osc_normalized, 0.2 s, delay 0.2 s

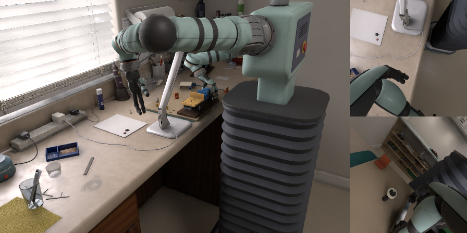R 367 -242 22, 0 0 -100, -100 4 0, 49, tips 13 -3 105, 13 83 106, 5 36 61. L 300 398 231, -71 41 -57, -49 29 82, 81, tips 13 10 103, 18 -89 104, 3 -90 105. Base. Camera -273 1112 612, 49 -76 -43, -85 -52 -4

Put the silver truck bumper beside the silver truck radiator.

[-0.001, -0.001, 0.052, 0.001, 0.009, -0.062, 0.16, 0.000, 0.000, 0.000, 0.000, 0.000, 0.000, 0.000, 0.000, -0.011, 0.000, 0.000, 0.000, 0.000, 0.000, 0.000, -1.00, 0.000, 0.000, 0.000, 0.000, 0.000, 0.000, 0.000, 0.000, 0.000, 0.000, 0.000, 0.000]
